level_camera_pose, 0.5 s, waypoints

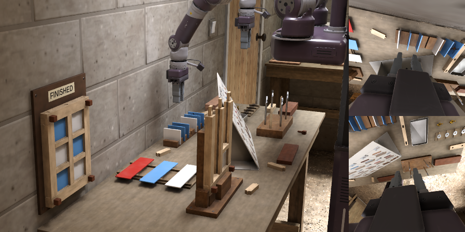R 302 339 2287, 0 100 -1, 36 0 93, 34. L 21 524 2092, 0 100 -1, 38 1 93, 27. Base. Camera 710, 0 27 96, 100 -1 0
R576585822500600499536500593034 L505631773500600499538501593027 B500500500

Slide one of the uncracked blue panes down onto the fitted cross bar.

R576585821501600499536500593034 L506660775500600500539500592027
